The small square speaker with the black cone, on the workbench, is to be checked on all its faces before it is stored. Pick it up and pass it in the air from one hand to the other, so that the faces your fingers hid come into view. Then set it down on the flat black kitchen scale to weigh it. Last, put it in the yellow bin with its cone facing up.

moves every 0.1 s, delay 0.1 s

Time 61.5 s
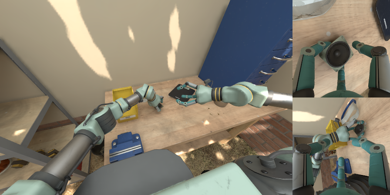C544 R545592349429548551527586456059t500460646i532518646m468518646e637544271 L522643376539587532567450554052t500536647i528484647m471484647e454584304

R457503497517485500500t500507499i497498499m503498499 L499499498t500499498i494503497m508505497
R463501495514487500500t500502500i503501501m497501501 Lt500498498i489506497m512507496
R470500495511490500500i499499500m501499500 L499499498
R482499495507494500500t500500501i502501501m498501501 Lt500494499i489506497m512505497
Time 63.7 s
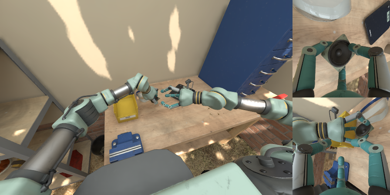C544 R524595350418537544533593484055t500465647i531518646m469518646e632563286 L511621374537586536551449570040t500528645i527489646m475489646e438575306

R463520518 L459464489497481494500
R466518516 L463476490498485495500
R472514513 L470485491498488496500
R482509507 L481493493
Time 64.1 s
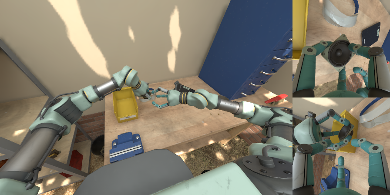C544 R512602357418537544533593484055t500465647i531518646m469518646e623578296 L498610371535584541531449580040t500528645i527489646m475489646e423571304

L491497495499497499500
L498498498500499500500
hold
R499498498
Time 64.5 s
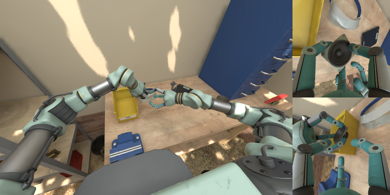C544 R509604359418537544533593484055t500465647i531518646m469518646e619583299 L495609370534584541526449582040t500528645i527489646m475489646e419571303

R498498499 L499499498500499500500
R493498503501500501500 L498499498500493499500
R489499507502500503500e491506508 L498499498499486498500
R485500510503499505500 L499498498499481498500
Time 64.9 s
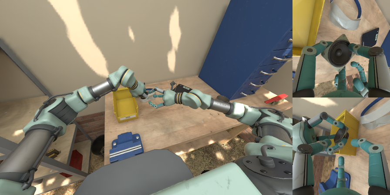C544 R508604359418536545533593484055t500465647i531518646m469518646e619583300 L494609370533584543522449583040t500528645i527489646m475489646e419571303

R484500512503499505500 L500498498498480498500
R479502513 L500498498499485499500
R475504513
R475505511
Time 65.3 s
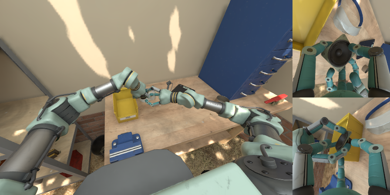C544 R502605364416531545528595487055t500465647i531518646m469518646e614587303 L494609370525584547503450587040t500528645i527489646m475489646e421572304

R479504509
R485502505
R490500503
hold
